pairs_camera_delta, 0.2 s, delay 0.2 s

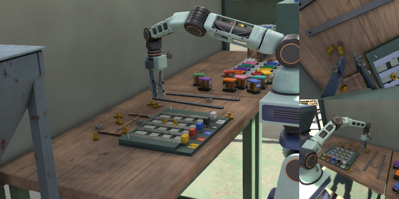R 38 -28 2121, 8 95 29, 74 13 -66, 30. Base. Camera 1539, -6 -96 -28

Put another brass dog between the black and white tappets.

position x=-7 y=+12 z=+41 rotation rx=+0.1 ry=-0.3 rz=+1.0
